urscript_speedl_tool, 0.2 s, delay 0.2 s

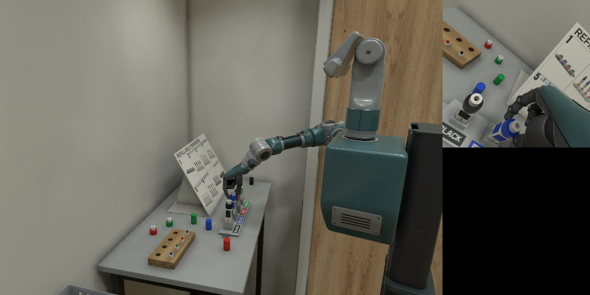R 49 503 1135, 1 100 0, -97 1 24, 2, tips 1 34 124, 30 58 125, 7 45 69, -10 42 62, -22 41 56. Base. Camera 617, 0 26 97, 100 -1 0

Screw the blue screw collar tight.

speedl(in_tool([0.000, 0.000, 0.000, 0.00, 0.00, 0.00]), a=5)
rq_move(255)
set_thumb([0.000, 0.000, 0.000])
set_index([-0.005, 0.002, -0.001])
set_middle([0.000, 0.000, 0.000])
set_ring([0.000, 0.000, 0.000])
set_little([0.000, 0.000, 0.000])
set_base([0.000, 0.000, 0.00])
